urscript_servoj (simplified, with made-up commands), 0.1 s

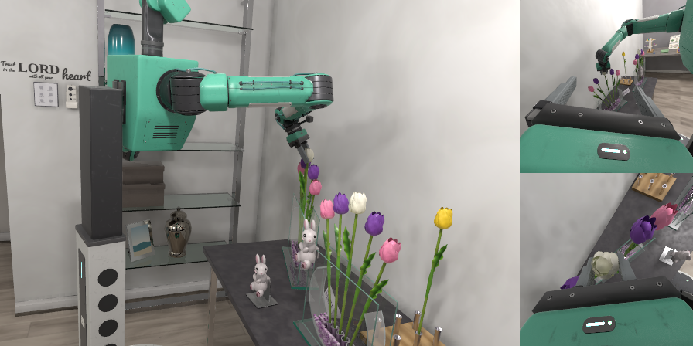R joints 97 27 -109 96 -113 92 137, 657 -185 1230, 31 -45 -84, -89 -44 -10, 41. L joints 9 37 40 124 124 -90 125, 403 358 1460, 32 -95 -7, -87 -26 -41, 110. Torso joints 915. Base. Camera -475 -1342 1528, 59 77 -23, 80 -59 8
right: servoj([1.6859, 0.4713, -1.9023, 1.6799, -1.9758, 1.6130, 2.3858])
right: rq_move(160)
left: servoj([0.1558, 0.6375, 0.7055, 2.1567, 2.1640, -1.5675, 2.1769])
left: rq_move(0)
set_torso([0.915])
set_base([0.000, 0.000, 0.0000])

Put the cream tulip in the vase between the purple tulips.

right: servoj([1.6779, 0.4661, -1.9142, 1.6835, -1.9832, 1.6025, 2.4021])
right: rq_move(164)
left: servoj([0.1564, 0.6383, 0.7062, 2.1572, 2.1648, -1.5672, 2.1781])
